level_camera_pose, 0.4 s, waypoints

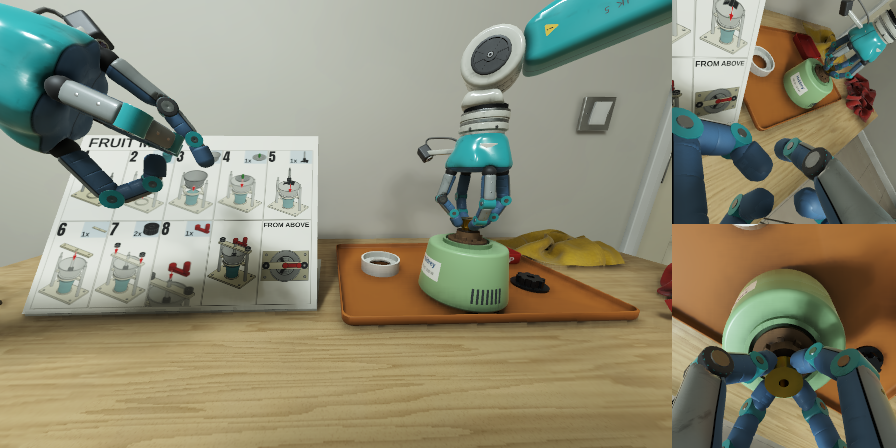R 209 79 341, 0 100 0, 99 0 -13, 18, tips 0 -16 121, 16 0 121, 0 16 121, -16 0 121. L -126 -10 215, 73 47 50, 40 -88 26, 6, tips 0 0 123, 19 0 91, 0 -19 91, -19 0 91. Base. Camera 206, 0 24 97, 100 0 0
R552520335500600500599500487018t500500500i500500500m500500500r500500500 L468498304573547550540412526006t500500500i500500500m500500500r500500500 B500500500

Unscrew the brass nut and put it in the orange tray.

R552520335500600500575501567003t500515491i475501483m500475484r525501484 L468497304573547550540412526006m500500501
